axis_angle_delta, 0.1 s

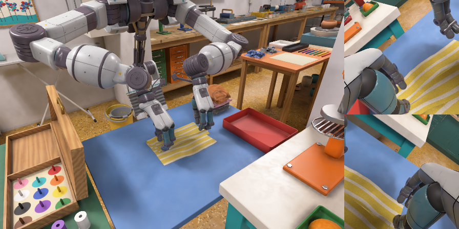R 729 -308 77, -8 1 -100, 100 0 -8, 27, tips 21 34 153, 29 82 155, 6 82 154. L 716 -112 72, -8 0 -100, -97 21 8, 23, tips 21 -36 153, 30 -80 155, 6 -80 154. Base. Camera 1302 -621 585, -73 46 -51, 55 83 -5

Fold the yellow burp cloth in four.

right position: 0.0 0.0 0.4; rotation: 0.02 -0.98 -0.20 2.5; gripper: 3.1; thumb: 0.0 -0.1 0.0; index: 0.0 0.1 0.0; middle: 0.0 0.1 0.0
left position: -0.1 0.0 0.4; rotation: 0.02 -1.00 0.00 3.0; gripper: 2.6; thumb: 0.0 0.1 0.0; index: 0.0 -0.2 0.0; middle: 0.0 -0.1 0.0
